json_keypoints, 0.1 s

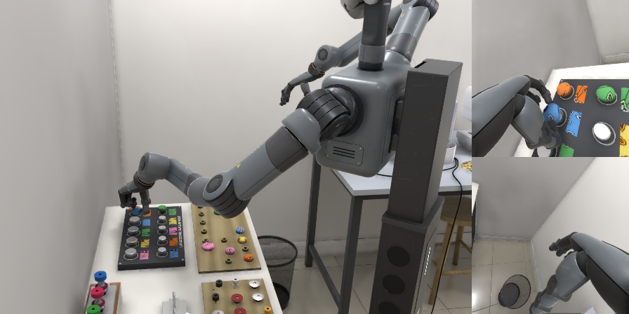R 444 -413 306, 0 0 -100, 100 0 0, 96, tips 17 -13 122, 29 106 123, 6 107 125, -18 107 121. L 681 232 56, -1 0 -100, -100 4 1, 18, tips 17 -22 108, 26 -69 109, 6 -44 69, -13 -41 61. Base. Camera -337 1243 818, 50 -78 -37, -84 -54 2
{"right": {"points": [443.5, -413.5, 426.2, 385.7, -413.5, 306.1, 501.7, -413.4, 306.3], "thumb": [16.8, -12.7, 121.9], "index": [29.1, 106.0, 123.5], "middle": [5.6, 107.0, 124.6], "ring": [-18.0, 106.8, 121.1]}, "left": {"points": [681.9, 231.9, 176.0, 662.2, 232.6, 56.2, 699.8, 231.2, 55.9], "thumb": [16.7, -22.5, 107.9], "index": [26.0, -69.4, 109.2], "middle": [5.6, -43.9, 68.5], "ring": [-13.3, -41.0, 60.7]}, "base": [0.0, 0.0, 0.000]}

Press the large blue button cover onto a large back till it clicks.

{"right": {"points": [443.3, -413.6, 426.1, 385.4, -413.5, 306.1, 501.4, -413.4, 306.2]}, "left": {"points": [690.2, 236.7, 168.3, 678.5, 237.5, 48.3, 701.6, 236.7, 48.3], "thumb": [18.7, -36.5, 103.0], "index": [25.0, -56.4, 103.2], "middle": [5.6, -43.9, 67.7], "ring": [-13.3, -41.5, 60.1]}, "base": [0.1, 0.0, 0.000]}
